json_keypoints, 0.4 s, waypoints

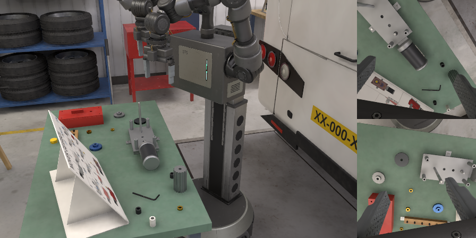R 330 -126 1206, -3 0 -100, 16 99 0, 79. L 447 102 1187, 0 0 -100, -16 99 0, 110. Base. Camera 1262 1070 1633, -62 -65 -45, -72 69 -1
{"right": {"points": [333.5, -126.3, 1325.6, 321.8, -174.6, 1205.8, 338.1, -77.2, 1205.6]}, "left": {"points": [446.9, 101.5, 1306.6, 436.4, 165.9, 1186.7, 456.7, 37.4, 1186.5]}, "base": [0.0, 0.0, 0.000]}

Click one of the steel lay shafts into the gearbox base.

{"right": {"points": [446.8, -134.1, 1264.6, 420.7, -146.7, 1145.4, 449.8, -105.6, 1145.3]}, "left": {"points": [445.5, 131.0, 1297.9, 409.1, 184.8, 1177.9, 481.1, 76.6, 1177.9]}}
